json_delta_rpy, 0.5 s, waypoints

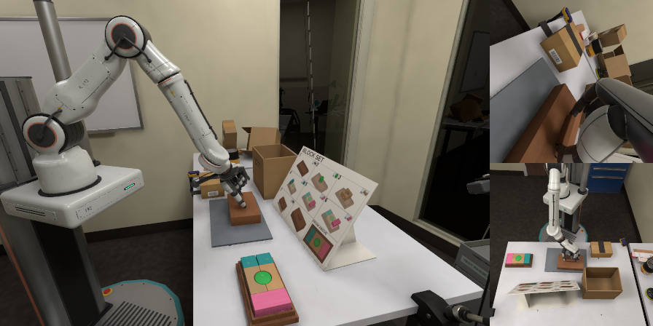R 507 368 809, 41 21 -89, -45 89 0, 40, tips 22 24 177, 22 109 178, 9 62 95, -14 58 85, -30 58 77. Camera 836 -483 1295, -32 89 -34, 94 33 -4

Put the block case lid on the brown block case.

{"arm": {"position": {"x": 19.2, "y": -36.7, "z": 44.6}, "rotation": {"roll": 0.0, "pitch": 0.0, "yaw": 0.5}, "grip": 0.19, "thumb": {"thumb_x": 0.9, "thumb_y": 20.0, "thumb_z": -3.0}, "index": {"index_x": 1.4, "index_y": -19.8, "index_z": -3.0}, "middle": {"middle_x": 0.0, "middle_y": 2.0, "middle_z": -5.5}, "ring": {"ring_x": -1.0, "ring_y": 1.1, "ring_z": -4.6}, "little": {"little_x": -0.2, "little_y": 1.2, "little_z": -3.5}}}
